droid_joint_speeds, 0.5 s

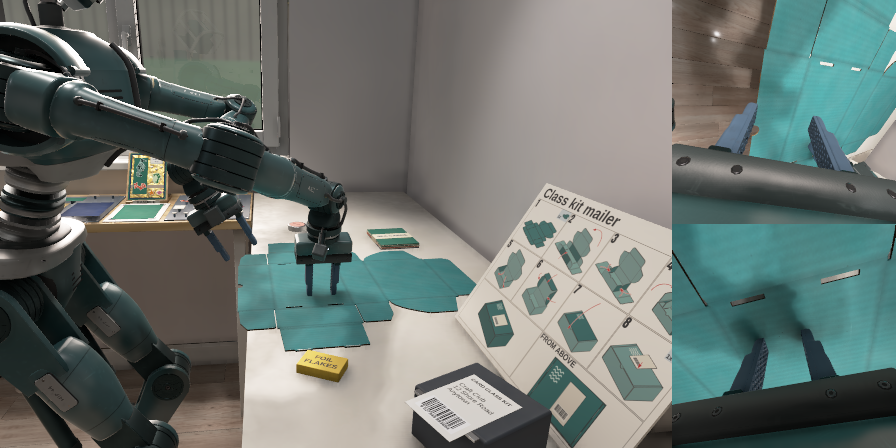R joints 75 20 -103 74 86 -62 -36, 502 -59 16, 0 15 -99, -100 -1 0, 39. L joints 78 23 -117 131 32 -87 29, 332 64 70, 50 -2 -87, 87 1 50, 60. Torso joints 387. Base. Camera 369 -996 441, 16 94 -29, 99 -16 2

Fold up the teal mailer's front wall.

[0.00, 0.00, 0.00, 0.00, 0.00, 0.00, 0.00, 0.64, -0.19, -0.07, -0.15, -0.28, -0.23, 0.17, 0.06, 0.45, 0.000, 0.000, 0.000, 0.000]
